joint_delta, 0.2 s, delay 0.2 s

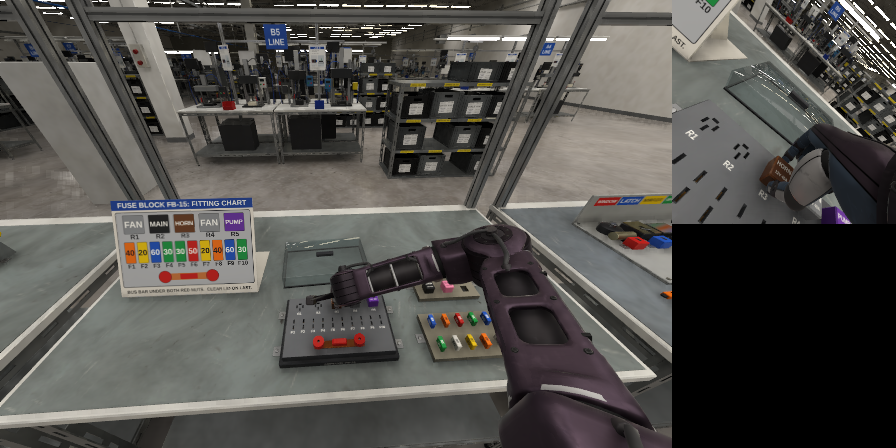R joints 88 39 -116 110 37 -66 102, 514 -122 55, 0 2 -100, 98 -18 0, 12, tips 13 23 104, 12 57 105, 6 38 53, -8 35 47, -18 35 43. Torso joints 761. Base. Head -14 35. Camera 136 -24 599, 79 -20 -58, -25 -97 0

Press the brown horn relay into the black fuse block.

R514513504510512499488505t500495500i500505500m500500500r500500500l500500500 B500500500 E499500
